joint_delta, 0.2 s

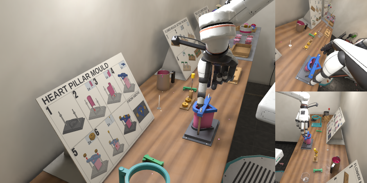R joints -68 23 93 -60 118 110, 320 395 165, 2 0 -100, 21 -98 0, 134, tips 22 -16 175, 33 144 178, 8 135 178, -14 57 94, -30 55 85. Torso joints 426. Base. Camera 25 1139 560, 56 -69 -46, -77 -63 0

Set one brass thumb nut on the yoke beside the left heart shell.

R500500500500500500502t500500500i501505498m500514499r500500500l500500500 B500500500
